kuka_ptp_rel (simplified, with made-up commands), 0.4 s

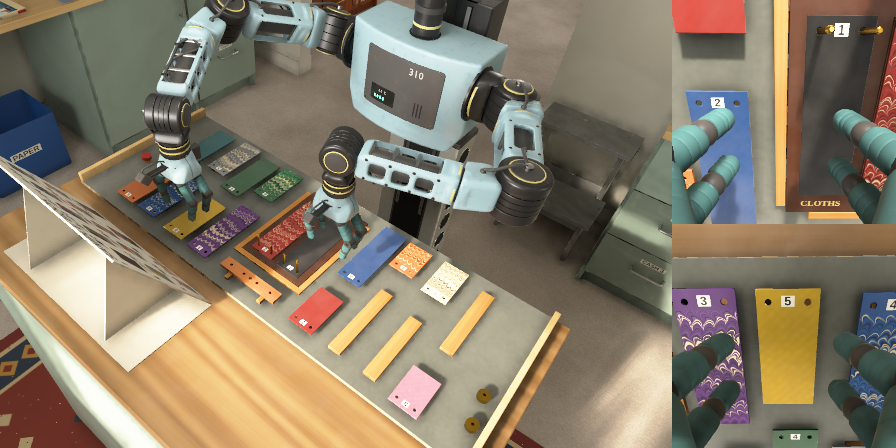R joints 112 29 -123 69 117 -77 121, 581 -212 84, 0 0 -100, 0 -100 0, 63, tips 19 -40 131, 19 40 131, -19 40 131, -19 -40 131. L joints 92 33 -89 103 -88 91 -20, 453 86 84, 1 -1 -100, 1 -100 1, 63, tips 19 40 131, 19 -40 131, -19 -40 131, -19 39 131. Torso joints 654. Base. Camera 1044 506 862, -57 -40 -71, -63 78 6

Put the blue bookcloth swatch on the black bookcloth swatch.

R: PTP_REL {A1 -0.05, A2 -0.05, A3 0.01, A4 -0.11, A5 0.02, A6 -0.01, A7 -0.05}
R: GRIP(63.6)
L: PTP_REL {A1 -1.89, A2 8.85, A3 -0.88, A4 6.72, A5 -1.95, A6 -1.52, A7 -2.19}
L: GRIP(63.7)
